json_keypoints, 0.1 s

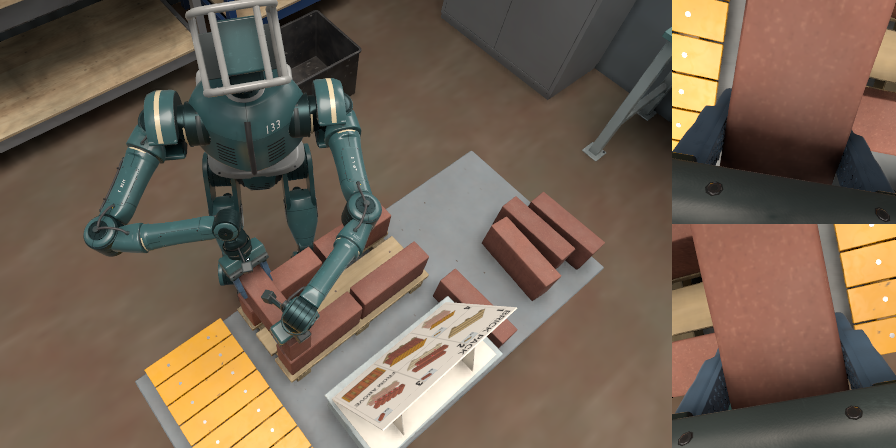R 437 -23 265, 38 22 -90, 51 -86 0, 67. L 568 54 263, -19 -11 -98, -51 86 0, 67. Base. Camera 1006 59 1536, -49 10 -86, 14 99 4
{"right": {"points": [391.7, -48.9, 372.8, 414.6, 14.5, 264.4, 458.7, -60.5, 264.8]}, "left": {"points": [590.2, 67.9, 380.4, 545.6, 91.6, 263.2, 589.9, 16.8, 263.5]}, "base": [0.0, 0.0, 0.000]}

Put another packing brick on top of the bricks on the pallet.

{"right": {"points": [388.6, -49.7, 375.0, 413.9, 9.3, 266.6, 453.2, -56.9, 267.0]}, "left": {"points": [588.5, 68.3, 383.4, 547.0, 87.4, 265.9, 586.5, 21.2, 266.5]}, "base": [0.0, 0.1, 0.000]}
